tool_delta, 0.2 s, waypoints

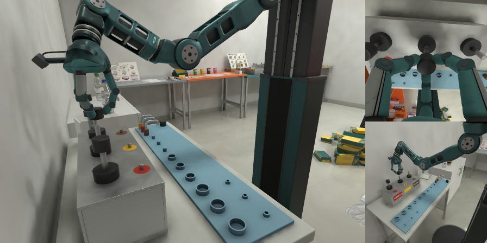R -220 127 498, -2 100 0, 2 0 100, 26, tips 0 -20 151, 18 10 152, -19 11 152. Base. Camera 376, -1 31 95, 100 4 0

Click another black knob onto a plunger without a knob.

R501498512500501500499t500533478i459476464m541476464 B500500500
